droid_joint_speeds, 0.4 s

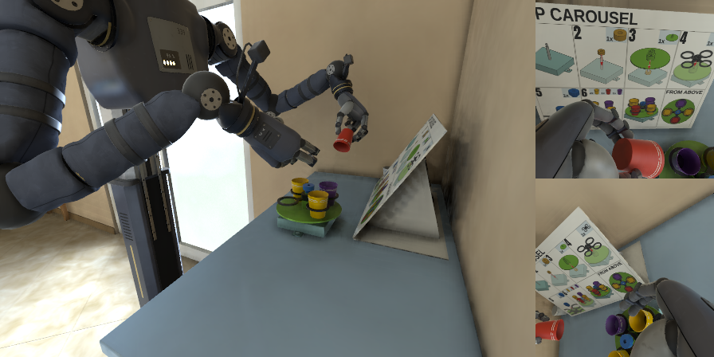R joints 13 29 -32 126 46 -61 98, 432 9 242, -8 96 -27, 83 -9 -56, 64, tips 15 7 124, 24 86 125, 7 86 125, -10 40 66, -21 39 60. L joints 11 51 -3 111 68 -82 52, 476 292 221, -19 -62 -76, -89 -22 40, 33, tips 14 -23 124, 24 -72 125, 6 -71 125, -10 -43 56, -22 -42 51. Torso joints 802. Base. Camera 634 -495 336, -46 83 -30, 88 47 -4

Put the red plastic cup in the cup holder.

[-0.33, 0.03, 0.23, 0.02, 0.32, 0.40, 0.04, 0.33, 0.000, 0.000, 0.000, 0.000, 0.000, 0.000, 0.000, 0.000, 0.000, 0.000, 0.000, 0.000, 0.000, 0.000, 0.000, -0.13, -0.33, 0.01, 0.25, 0.15, 0.09, 0.55, 0.81, 0.000, 0.000, 0.000, 0.000, 0.000, 0.000, 0.000, 0.000, 0.000, 0.000, 0.000, 0.000, 0.000, 0.000, 0.000, 0.000, 0.000, 0.000, 0.000]
